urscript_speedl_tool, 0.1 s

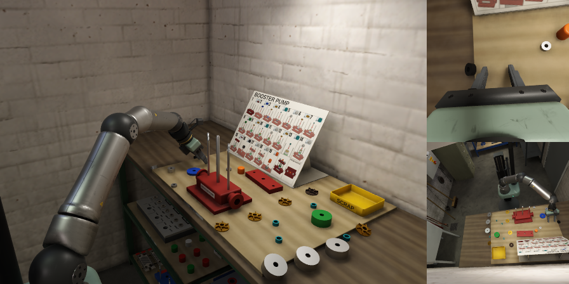R -51 563 1297, 49 82 31, 53 1 -85, 46. Base. Camera 597, 0 35 94, 100 1 0

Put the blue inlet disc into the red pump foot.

speedl(in_tool([0.002, 0.053, -0.113, 0.00, 0.00, 0.00]), a=5)
rq_move(148)
set_base([0.000, 0.000, 0.00])
